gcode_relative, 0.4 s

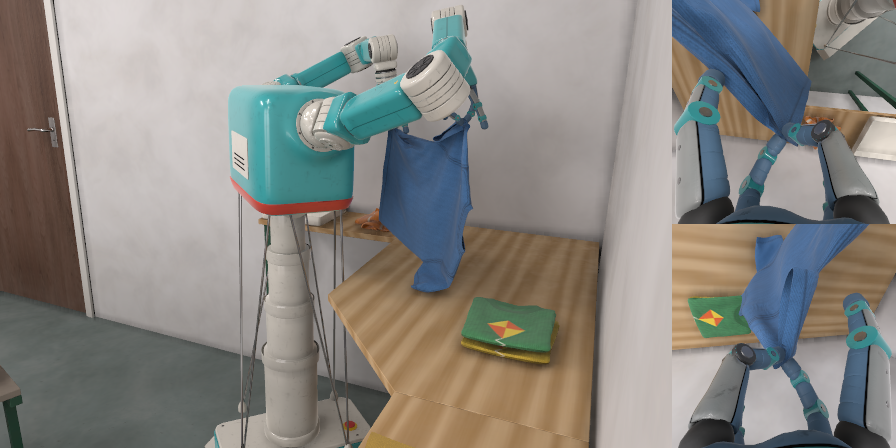R 322 -351 440, 27 5 -96, 96 1 28, 0, tips 0 -7 120, 76 0 122, 0 6 119, -76 0 122. L 305 -32 393, 17 0 -99, -98 -2 -17, 0, tips 0 7 120, 76 0 121, 0 -6 119, -75 0 122. Base. Camera -419 -1432 564, 35 89 -28, 93 -37 0

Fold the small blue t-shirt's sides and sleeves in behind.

T1 G91 G1 X43.2 Y4.0 Z-32.5 A-0.5 B1.6 C0.8 S0.0
T2 G91 G1 X16.8 Y3.1 Z-31.0 A-0.5 B-0.1 C1.0 S0.0
